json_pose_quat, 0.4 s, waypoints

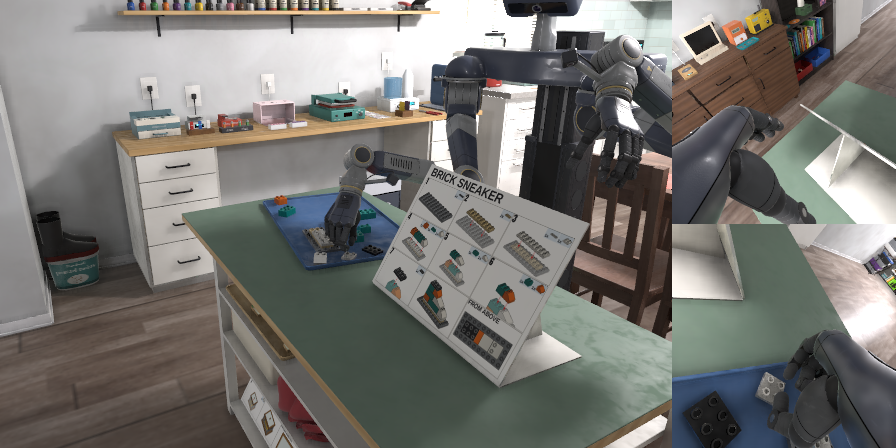R 584 -134 28, 1 0 -100, 87 50 0, 7, tips 18 31 106, 18 63 108, 7 43 74, -10 40 66, -22 39 60. L 441 369 315, 33 -17 -93, -56 -83 -5, 96, tips 15 12 123, 21 -106 124, 4 -106 125, -13 -107 122, -28 -104 102. Base. Camera 1365 814 569, -58 -73 -36, -79 62 -1
{"right": {"position": [0.584, -0.134, 0.028], "rotation": [0.003, 0.500, 0.866, 0.001], "gripper": 0.007, "thumb": [0.018, 0.031, 0.106], "index": [0.018, 0.063, 0.108], "middle": [0.007, 0.043, 0.074], "ring": [-0.010, 0.040, 0.066], "little": [-0.022, 0.039, 0.060]}, "left": {"position": [0.441, 0.369, 0.315], "rotation": [0.034, 0.938, -0.289, 0.189], "gripper": 0.096, "thumb": [0.015, 0.012, 0.123], "index": [0.021, -0.106, 0.124], "middle": [0.004, -0.106, 0.125], "ring": [-0.013, -0.107, 0.122], "little": [-0.028, -0.104, 0.102]}, "base": [0.000, 0.000, 0.000]}

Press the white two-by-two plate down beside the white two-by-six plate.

{"right": {"position": [0.584, -0.131, 0.021], "rotation": [-0.003, 0.486, 0.874, 0.000], "thumb": [0.018, 0.031, 0.107], "index": [0.017, 0.064, 0.109], "ring": [-0.010, 0.041, 0.066], "little": [-0.021, 0.039, 0.060]}, "left": {"position": [0.441, 0.368, 0.316], "rotation": [0.033, 0.938, -0.289, 0.189]}}
